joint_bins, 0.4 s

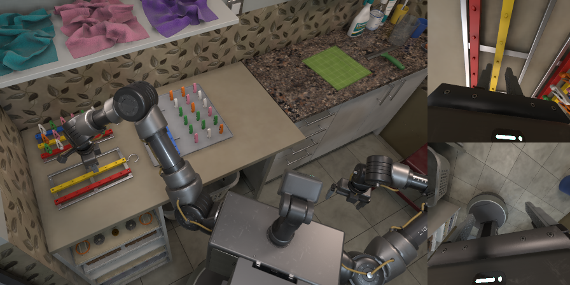R joints 113 40 -95 138 -84 19 -172, 386 -244 882, 0 0 -100, 0 -100 0, 110. L joints 152 34 89 105 36 36 -110, 150 715 918, 0 0 -100, 67 74 0, 30. Torso joints 573. Base. Camera -297 114 1977, 56 16 -81, 34 -94 6

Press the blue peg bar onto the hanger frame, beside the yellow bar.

128 128 128 128 128 128 128 255 111 110 146 140 135 122 94 69 128 128 128 128
